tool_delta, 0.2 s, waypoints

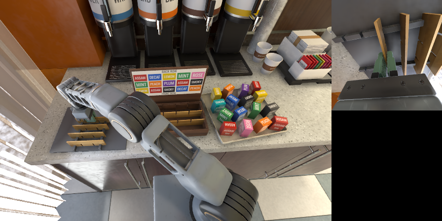R -341 601 408, 0 100 0, 5 0 -100, 7. Base. Head -4 53. Camera 645, 0 80 60, 100 0 0

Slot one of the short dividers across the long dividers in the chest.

R501500502500500500493 B500500500
